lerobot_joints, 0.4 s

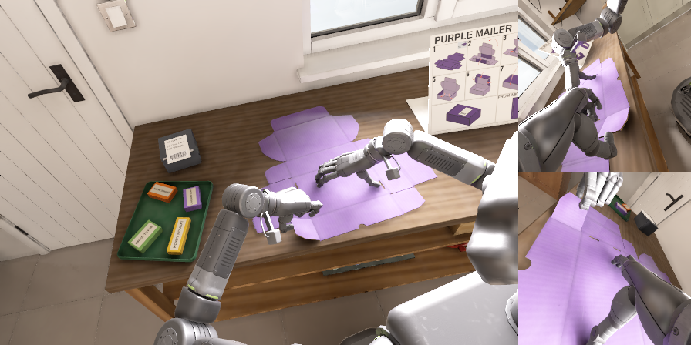R joints 56 29 -47 96 65 -72 -17, 526 -69 -3, 2 1 -100, 45 89 2, 96, tips 15 -37 106, 21 130 107, 4 132 107, -13 131 105, -31 125 83. L joints 55 45 -44 108 91 -73 -37, 444 115 45, 2 -14 -99, -9 99 -14, 31, tips 16 -15 107, 16 -77 108, 6 -44 75, -10 -40 66, -22 -39 60. Torso joints 196. Base. Camera 37 274 770, 65 -12 -75, -33 -93 -14
{"right_j1.pos": 56.1, "right_j2.pos": 29.2, "right_j3.pos": -46.7, "right_j4.pos": 95.7, "right_j5.pos": 64.7, "right_j6.pos": -72.4, "right_j7.pos": -17.3, "right_grip.pos": 100, "right_thumb_x.pos": 14.7, "right_thumb_y.pos": -37.1, "right_thumb_z.pos": 105.6, "right_index_x.pos": 21.0, "right_index_y.pos": 129.8, "right_index_z.pos": 106.9, "right_middle_x.pos": 3.9, "right_middle_y.pos": 132.2, "right_middle_z.pos": 107.3, "right_ring_x.pos": -12.6, "right_ring_y.pos": 130.7, "right_ring_z.pos": 104.5, "right_little_x.pos": -30.9, "right_little_y.pos": 125.1, "right_little_z.pos": 83.2, "left_j1.pos": 54.6, "left_j2.pos": 44.6, "left_j3.pos": -43.9, "left_j4.pos": 108.3, "left_j5.pos": 91.5, "left_j6.pos": -72.8, "left_j7.pos": -37.3, "left_grip.pos": 32, "left_thumb_x.pos": 16.5, "left_thumb_y.pos": -14.9, "left_thumb_z.pos": 107.2, "left_index_x.pos": 16.2, "left_index_y.pos": -77.5, "left_index_z.pos": 107.5, "left_middle_x.pos": 6.1, "left_middle_y.pos": -43.6, "left_middle_z.pos": 74.5, "left_ring_x.pos": -9.8, "left_ring_y.pos": -40.0, "left_ring_z.pos": 65.9, "left_little_x.pos": -21.5, "left_little_y.pos": -39.3, "left_little_z.pos": 60.0, "t1.pos": 195.9, "forward.pos": 0.0, "left.pos": 0.0, "turn_left.pos": 0.0}

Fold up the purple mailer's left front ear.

{"right_j1.pos": 55.6, "right_j2.pos": 28.9, "right_j3.pos": -47.4, "right_j4.pos": 94.9, "right_j5.pos": 64.4, "right_j6.pos": -72.4, "right_j7.pos": -17.5, "right_grip.pos": 100, "right_thumb_x.pos": 15.6, "right_thumb_y.pos": -34.1, "right_thumb_z.pos": 108.6, "right_index_x.pos": 21.5, "right_index_y.pos": 129.4, "right_index_z.pos": 106.8, "right_middle_x.pos": 3.8, "right_middle_y.pos": 126.2, "right_middle_z.pos": 112.3, "right_ring_x.pos": -12.6, "right_ring_y.pos": 130.7, "right_ring_z.pos": 104.5, "right_little_x.pos": -31.1, "right_little_y.pos": 125.5, "right_little_z.pos": 83.7, "left_j1.pos": 51.4, "left_j2.pos": 47.3, "left_j3.pos": -41.2, "left_j4.pos": 107.6, "left_j5.pos": 94.8, "left_j6.pos": -71.0, "left_j7.pos": -41.9, "left_grip.pos": 28, "left_thumb_x.pos": 16.1, "left_thumb_y.pos": -18.7, "left_thumb_z.pos": 105.7, "left_index_x.pos": 15.9, "left_index_y.pos": -77.6, "left_index_z.pos": 107.3, "left_middle_x.pos": 6.9, "left_middle_y.pos": -43.5, "left_middle_z.pos": 74.1, "left_ring_x.pos": -10.0, "left_ring_y.pos": -40.0, "left_ring_z.pos": 66.0, "left_little_x.pos": -21.3, "left_little_y.pos": -39.4, "left_little_z.pos": 60.1, "t1.pos": 195.1, "forward.pos": 0.0, "left.pos": -0.2, "turn_left.pos": 0.0}
